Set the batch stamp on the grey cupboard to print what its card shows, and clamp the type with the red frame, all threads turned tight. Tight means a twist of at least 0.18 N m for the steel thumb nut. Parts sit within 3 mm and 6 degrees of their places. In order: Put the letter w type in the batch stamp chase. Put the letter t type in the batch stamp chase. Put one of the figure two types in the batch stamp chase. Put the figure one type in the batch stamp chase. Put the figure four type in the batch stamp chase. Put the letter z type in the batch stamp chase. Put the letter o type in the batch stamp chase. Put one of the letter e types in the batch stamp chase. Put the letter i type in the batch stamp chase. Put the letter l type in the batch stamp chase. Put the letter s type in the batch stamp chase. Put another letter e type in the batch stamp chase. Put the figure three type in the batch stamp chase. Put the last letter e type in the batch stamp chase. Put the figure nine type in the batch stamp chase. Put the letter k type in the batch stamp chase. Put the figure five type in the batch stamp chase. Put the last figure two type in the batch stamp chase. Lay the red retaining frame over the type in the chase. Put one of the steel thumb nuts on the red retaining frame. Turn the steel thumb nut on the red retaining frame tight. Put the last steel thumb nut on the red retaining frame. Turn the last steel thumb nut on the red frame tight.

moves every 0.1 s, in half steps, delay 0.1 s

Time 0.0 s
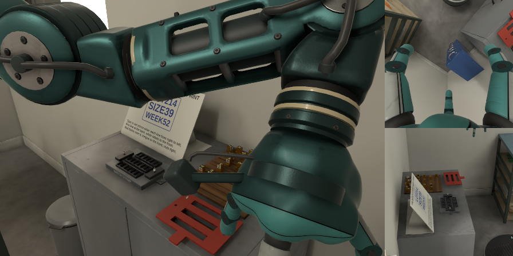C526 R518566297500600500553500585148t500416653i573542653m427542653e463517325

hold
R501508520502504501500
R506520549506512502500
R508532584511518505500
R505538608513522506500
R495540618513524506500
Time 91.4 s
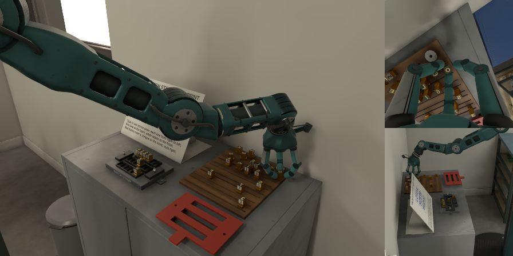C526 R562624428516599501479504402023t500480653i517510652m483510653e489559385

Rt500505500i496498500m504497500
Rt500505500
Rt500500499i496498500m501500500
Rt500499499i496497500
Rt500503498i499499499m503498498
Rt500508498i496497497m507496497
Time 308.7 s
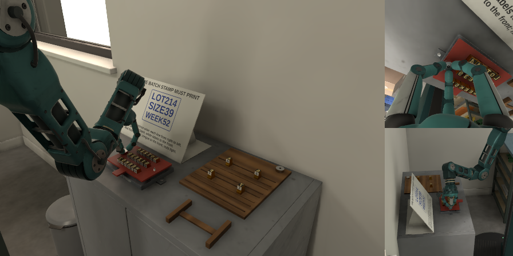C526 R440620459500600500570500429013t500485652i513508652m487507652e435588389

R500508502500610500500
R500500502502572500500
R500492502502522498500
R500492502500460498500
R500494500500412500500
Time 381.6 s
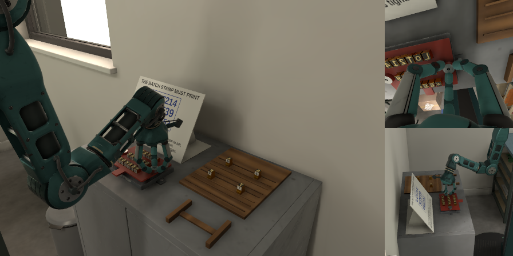C526 R468623433500600500510500401019t500482651i515509652m484509651e432587367

R500500500500542500500
R500500502500540500500
R500500502500530498500
R500500500500520498500
R500500500500512500500
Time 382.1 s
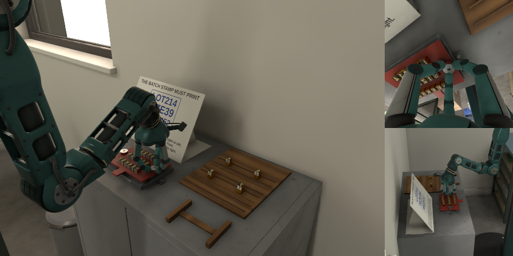C526 R468623433500600500478500402019t500482651i515509652m484509651e430587365

R500500500500508500500
hold
R500500500500504500500
hold
hold
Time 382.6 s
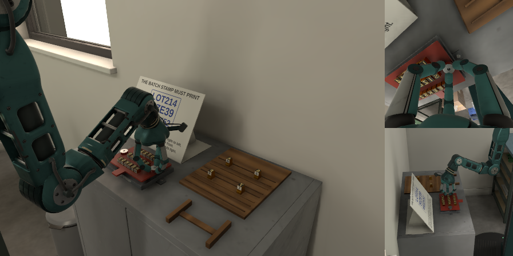C526 R468623433500600500473500404019t500482651i515509651m485509651e429587365

Rt500515492i480488487m520488487
Rt500505498i493496497m507496497
R500498500t500499500i501500500m499500500
Rt500499500
R500500500500500500500t500499500i501500500m499501500
R500500500
hold
R500496500t500500499
R500494500i499500499
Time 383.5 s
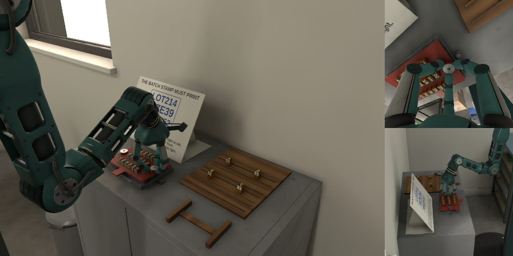C526 R468622433500600500473500404024t500480652i517510652m482510652e429587365

R500492500
R500492500t500501500
R500494500i501500500
Rt500499501i502501501m499500500
Rt500498501
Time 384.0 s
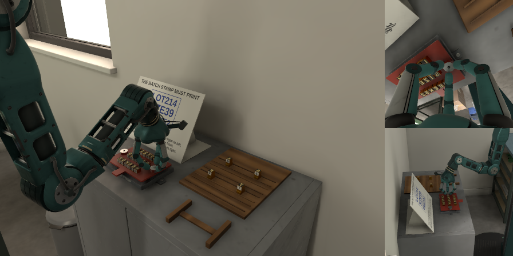C526 R468621433500600500473500404023t500480651i517510651m482510652e430587365

Ri502501501m499501500
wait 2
R500490500t500499500
R498476500500498500500
R490444503502490502500
R477416505505478505500
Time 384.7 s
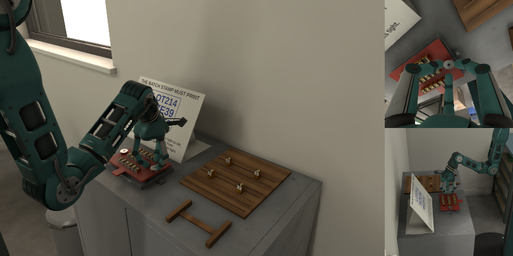C526 R468617433500600500474500403027t500478652i519511652m481511652e430587366

R463408509510460503500
R455422508512448503500
R457448509512450502500
R465474508510460501500
R475502505506474501500
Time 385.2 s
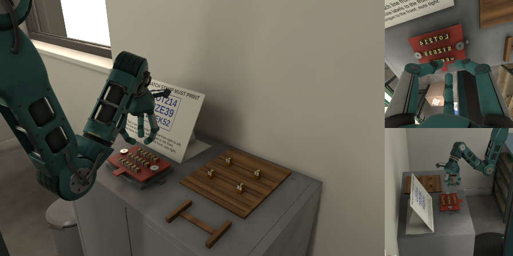C526 R458599436497600509510509401027t500478652i519511652m481511652e434586372

R488518502504486501500
R496518499
hold
hold
hold
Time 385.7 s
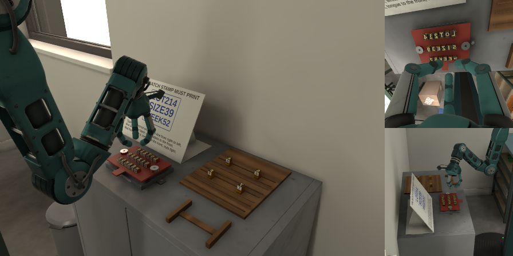C526 R456601436496599511519512403027t500478652i519511652m481511652e433586370

hold
hold
hold
hold
hold
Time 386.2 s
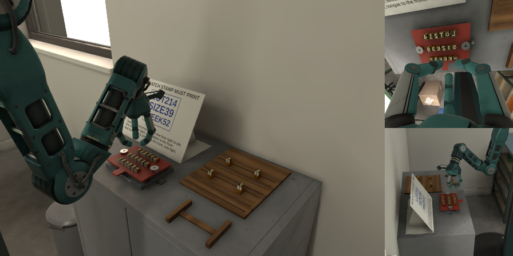C526 R456601436496599511519511402027t500478652i519511652m481511652e433586370

hold
hold
hold
hold
hold
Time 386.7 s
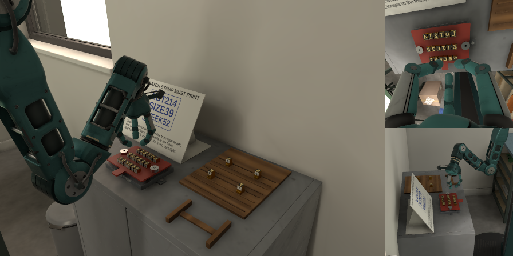C526 R456601436496599511519511402027t500478652i519511652m481511652e433586370

done
